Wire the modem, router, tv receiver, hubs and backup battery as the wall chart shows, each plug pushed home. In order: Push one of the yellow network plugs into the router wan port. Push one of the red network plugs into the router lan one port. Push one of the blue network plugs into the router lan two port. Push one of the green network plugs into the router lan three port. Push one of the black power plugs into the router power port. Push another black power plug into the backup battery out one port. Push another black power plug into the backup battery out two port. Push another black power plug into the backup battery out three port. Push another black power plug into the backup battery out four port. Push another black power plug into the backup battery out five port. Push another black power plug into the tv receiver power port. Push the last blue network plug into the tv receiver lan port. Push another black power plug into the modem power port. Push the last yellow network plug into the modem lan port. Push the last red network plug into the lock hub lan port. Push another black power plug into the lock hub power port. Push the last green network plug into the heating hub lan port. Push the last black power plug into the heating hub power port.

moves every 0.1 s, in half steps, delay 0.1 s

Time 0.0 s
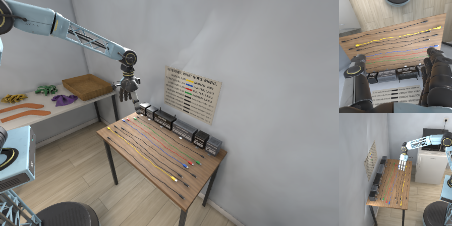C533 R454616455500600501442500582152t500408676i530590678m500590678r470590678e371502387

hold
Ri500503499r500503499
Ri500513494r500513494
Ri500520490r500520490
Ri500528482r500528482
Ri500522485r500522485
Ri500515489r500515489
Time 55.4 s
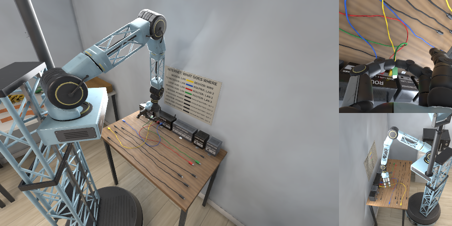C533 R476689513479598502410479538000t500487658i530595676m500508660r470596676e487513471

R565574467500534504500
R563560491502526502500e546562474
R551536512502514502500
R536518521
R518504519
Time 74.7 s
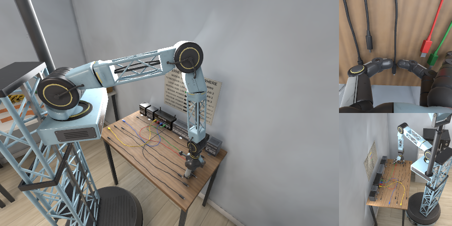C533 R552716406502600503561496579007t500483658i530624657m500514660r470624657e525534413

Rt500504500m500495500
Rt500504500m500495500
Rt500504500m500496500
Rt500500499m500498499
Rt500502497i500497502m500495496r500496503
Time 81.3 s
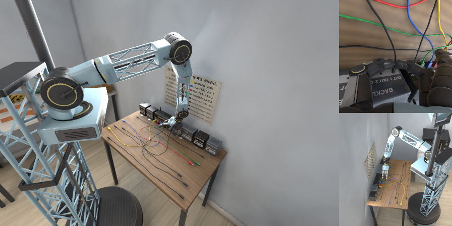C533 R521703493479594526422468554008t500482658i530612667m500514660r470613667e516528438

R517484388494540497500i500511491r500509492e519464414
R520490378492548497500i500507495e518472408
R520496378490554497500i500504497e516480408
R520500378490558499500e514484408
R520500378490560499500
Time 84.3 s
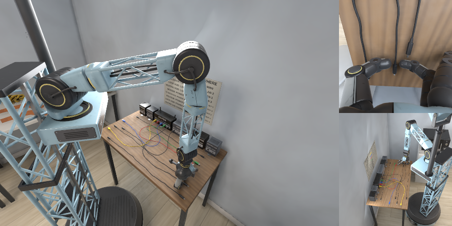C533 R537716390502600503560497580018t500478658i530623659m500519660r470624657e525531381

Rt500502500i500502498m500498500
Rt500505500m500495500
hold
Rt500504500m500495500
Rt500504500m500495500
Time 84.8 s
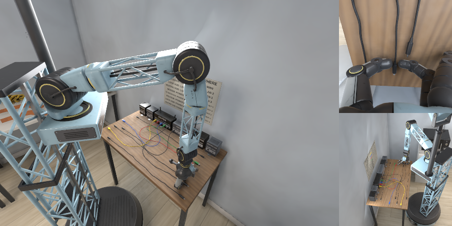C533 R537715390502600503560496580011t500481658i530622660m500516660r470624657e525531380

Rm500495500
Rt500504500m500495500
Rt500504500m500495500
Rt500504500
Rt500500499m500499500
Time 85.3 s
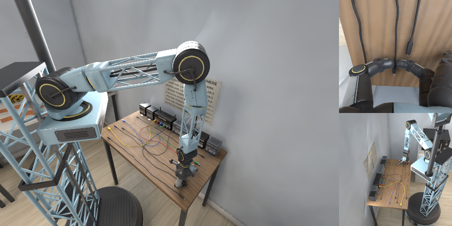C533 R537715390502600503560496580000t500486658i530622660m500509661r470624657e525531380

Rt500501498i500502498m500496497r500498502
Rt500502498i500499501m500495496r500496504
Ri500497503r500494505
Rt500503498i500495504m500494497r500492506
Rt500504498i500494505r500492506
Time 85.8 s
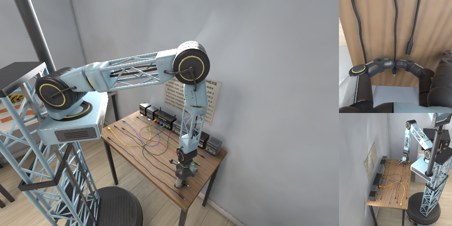C533 R537715390502600503560496580000t500486658i530620661m500508660r470621660e525531380

Ri500494505m500493497r500492506
Rt500505498i500493505m500493496r500492505
R498496500r500492505
R498478500502498500500i500496503r500492505
R499458506502492500500m500492496r500492505
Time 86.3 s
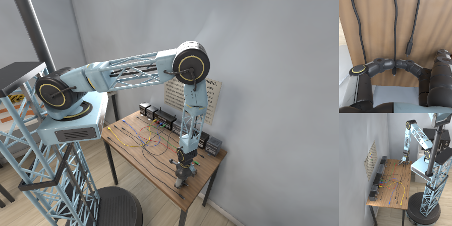C533 R537715390503600503560496580000t500486658i530610669m500508660r470609668e525531380

R493434531504478500500r500492504
R485422561506462498500i500501499r500492504
R477430588508450497500r500493504
R475448604510442499500
R474468619512436501500
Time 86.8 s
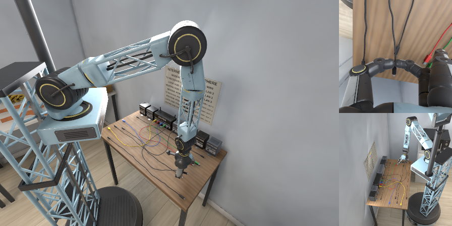C533 R534698404503600509533490594000t500486658i530605672m500508660r470597675e519513387

R472480623514432501500
R470488623514432503500e496498575
R472496621514432505500e497506589
R474504625513432507500e498516596
R474510623511432509500e496524599
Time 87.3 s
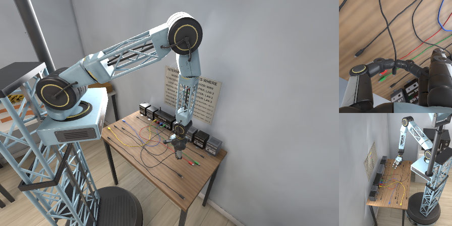C533 R526694437491598519472479594000t500486658i530604673m500508660r470595676e518513408

R476518620511436509500e494534603
R476528618509440509500
R475536612507450507500
R478540600504460506500
R484534576504476504500
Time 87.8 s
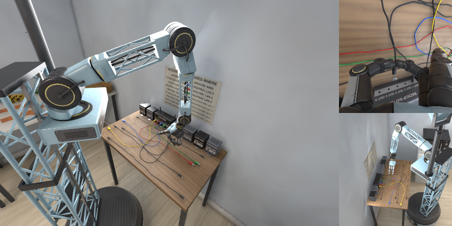C533 R519701468474595517430469564000t500486658i530604673m500508660r470595676e516525435

R490524551502488502500
R494512525
hold
hold
hold
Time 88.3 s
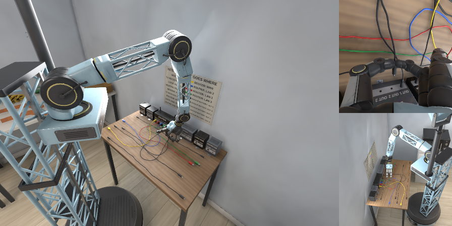C533 R517705477471594515425467558000t500486658i530604673m500508660r470595676e515529440

hold
hold
hold
R515500515e495506514
R531502532e492514527
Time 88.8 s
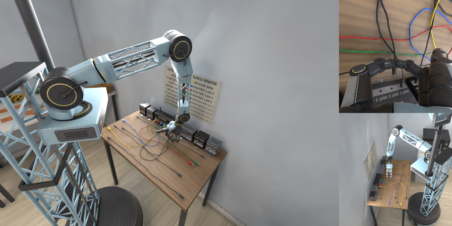C533 R517705477471594516425467558000t500486658i530604673m500508660r470595676e515529440

R542504545500498500500e491518531
R542506547e493524531
R533508539e494522525
R521510530e496520520
R512510519
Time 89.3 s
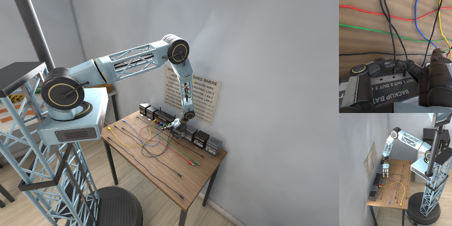C533 R527707489470594515425467557000t500486658i530604673m500508660r470595676e513535448

R505508512
R505504508
R504502506502500498500
R504498506507500493500
R505494508513500491500
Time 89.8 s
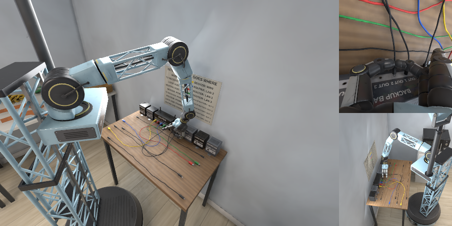C533 R528708491471594516425467557000t500486658i530604673m500508660r470595676e513537449

R505492508515498489500
R507494509513498489500
R509496511509498493500
R509494513
R513494513
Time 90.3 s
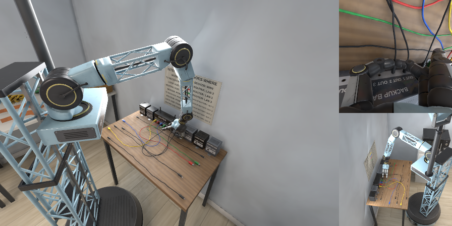C533 R528708491478594525422467553000t500486659i530604673m500507660r470595676e517535440

R513494515
R509496511
hold
R509496511502500498500
hold
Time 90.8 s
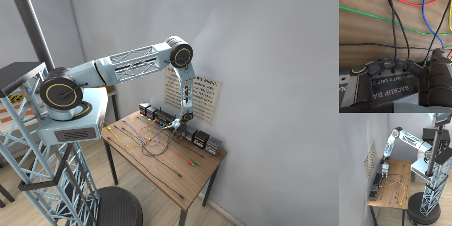C533 R529708492477594525422467553000t500486659i530604673m500508660r470595676e517536440

R507496509i500506496
R502496502t500503498i500510493m500497497r500507496
R495494492t500497499i500517487m500505499r500517491
R494480478t500493499i500514489m500511499r500521488
R499468460t500492499m500512500r500518488
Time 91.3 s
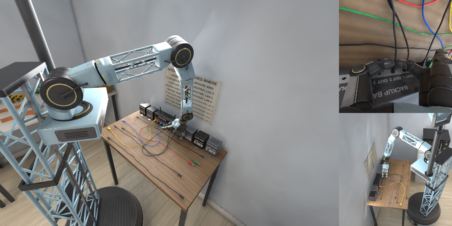C533 R528707491478594526422467553001t500485658i530611668m500509659r470606671e517535438

R516464430498502494500i500507495r500510492
R530472405495506488500t500497500m500504501e502454452
R541482388495508484500i500506495r500506495e505460443
R545492384492508481500i500505496e507470439
R549498384492508479500i500505496r500505496e507478441
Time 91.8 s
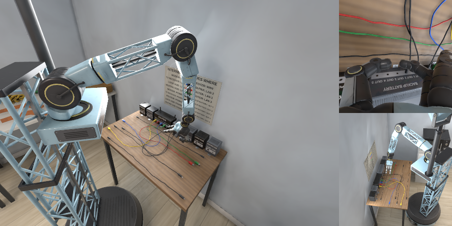C533 R536700466490597523421479558018t500478657i530617664m500520660r470619662e519523423

R547500386490510479500i500505496r500505496e507484441
R545500390490510481500i500505496r500505496e507488441
R542500400493508485500i500504496e506492447
R534500423495504488500
R522500448495502492500i500504497
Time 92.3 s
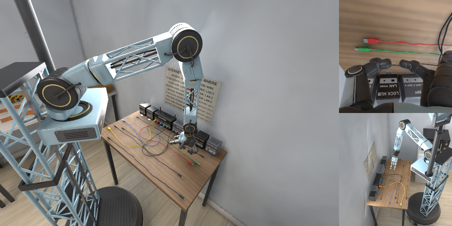C533 R548700439507598517423494564018t500478658i530621660m500520660r470624658e521520407

R510500473498502496500i500503497
Ri500504496
R500502500i500502498
Ri500501499
hold
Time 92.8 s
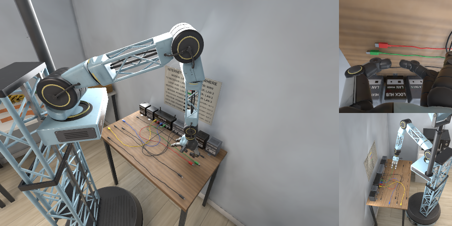C533 R550700435509598516424496565018t500478658i530625657m500520660r470625657e521520405

hold
R502518502496500502500
R502540504494500504500
R503556508493498507500
R504558504492498505500
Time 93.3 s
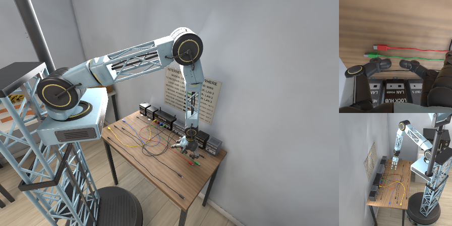C533 R550706436506599513424496565018t500478658i530625657m500520660r470625657e522524409

R502548502494500502500
R498536498
R485518485
R475504470
R464498459
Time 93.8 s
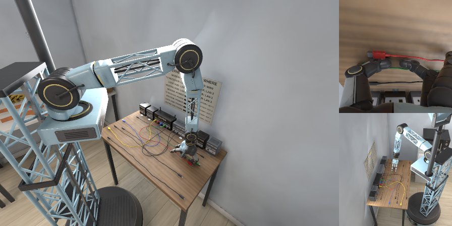C533 R548716433504599510424497565018t500478658i530625657m500520660r470625657e524533414

R460500455
R462500457
R471496464
R491480485
R512464503
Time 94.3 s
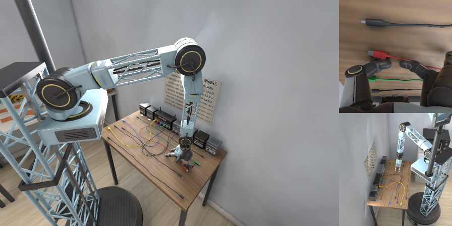C533 R540714424505599510424497565018t500478658i530625657m500520660r470625657e525531404

R544462518
R568470524
R585484527
R589496527
R578514526
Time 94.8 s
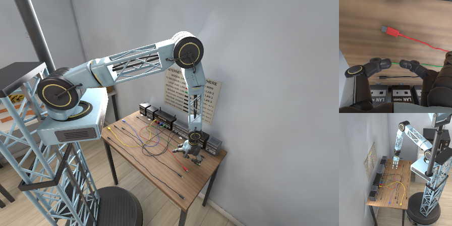C533 R557708430504599510424497564018t500478658i530625657m500520660r470625657e523528411

R564530519e508544527
R537538511
R512534503
R489522485
R475506470
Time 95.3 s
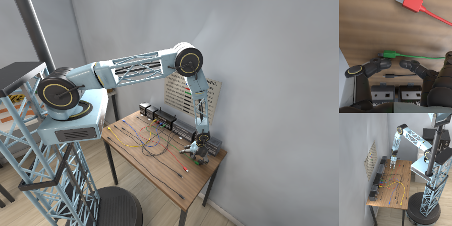C533 R566715433504599510424496565018t500478658i530625657m500520660r470625657e525537415

R464500459
R460498455
R464500457
R471496466
R489478489
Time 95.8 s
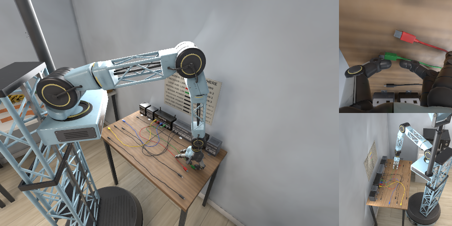C533 R556715421505599510424497565018t500478658i530625657m500520660r470625657e526534403

R513456513
R542448545502496500500
R564452569506492498500
R573462580506490496500e493492539
R570472574506490496500e495502539
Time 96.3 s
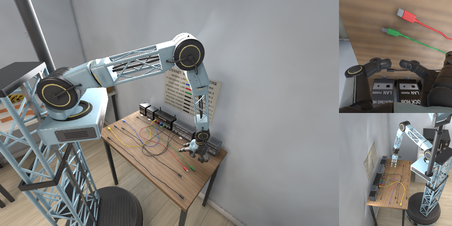C533 R566705431506599513421496562018t500478658i530625657m500520660r470625657e524528407

R555482560506492496500
R537490539
R520494520
hold
hold
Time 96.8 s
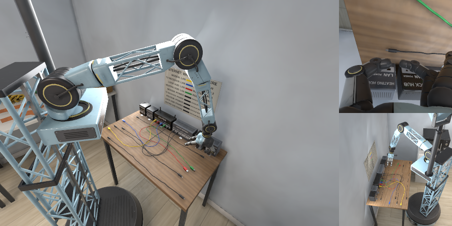C533 R577701443507599516419497558018t500478658i530625657m500520660r470625657e523529414

hold
hold
hold
R509516509
R516534519
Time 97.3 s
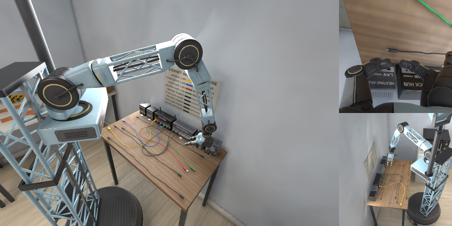C533 R577702444507598516419497558018t500478658i530625657m500520660r470625657e523530414

R518552523500498500500
R516556519
R509550511
R500538502
R489520489
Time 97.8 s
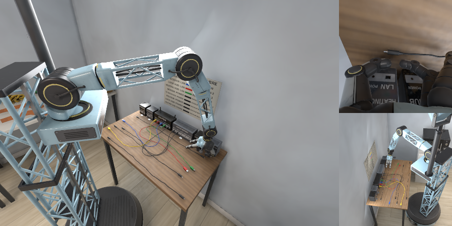C533 R580715447507598516418496557018t500478658i530625657m500520660r470625657e526544417

R478506474
R469500462
R464500457
R462500457
R462500457
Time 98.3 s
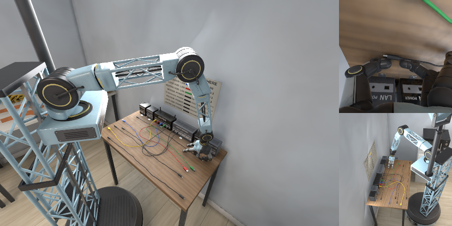C533 R572716438507598516418497557018t500478657i530625657m500520660r470625657e527540409

R462500457
R464500457
R467500463
R473496468
R485480483500502502500
